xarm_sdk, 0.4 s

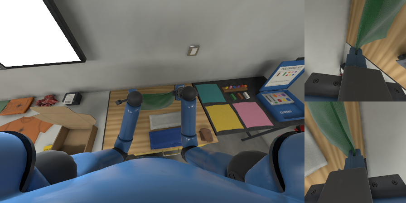R 565 -161 1099, 66 9 -74, 74 10 67, 3. L 523 138 1103, 62 25 -74, -74 -12 -66, 4. Base. Head 0 56. Camera 101 0 1662, 56 0 -83, 0 -100 0
right.set_servo_cartesian([565.2, -160.6, 1099.4, 138.0, 0.0, 97.6])
right.set_gripper_position(28)
left.set_servo_cartesian([523.2, 138.0, 1102.7, -138.0, 6.2, -74.9])
left.set_gripper_position(33)
base.move(0.0, 0.0, 0.0)
head.move(0.0, 56.0)

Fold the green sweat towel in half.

right.set_servo_cartesian([565.4, -160.7, 1099.2, 138.0, 0.0, 97.6])
right.set_gripper_position(4)
left.set_servo_cartesian([523.1, 138.0, 1102.8, -138.0, 6.3, -75.0])
left.set_gripper_position(8)
